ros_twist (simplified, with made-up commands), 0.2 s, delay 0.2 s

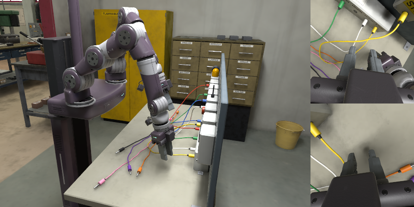R 477 -230 65, 19 5 -98, -40 -91 -12, 27. L 457 -108 232, 46 -8 -88, 35 -90 26, 27. Base. Camera 634 -1025 591, -24 91 -35, 96 27 2

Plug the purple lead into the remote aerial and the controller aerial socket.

right_twist: {linear: {x: -0.049, y: -0.031, z: 0.008}, angular: {x: -0.32, y: 0.03, z: -0.22}}
right_gripper: {position: 0.027}
left_twist: {linear: {x: -0.081, y: 0.060, z: -0.004}, angular: {x: 0.03, y: 0.02, z: 0.26}}
left_gripper: {position: 0.027}
cmd_vel: {linear: {x: 0.000, y: 0.000}, angular: {z: 0.00}}
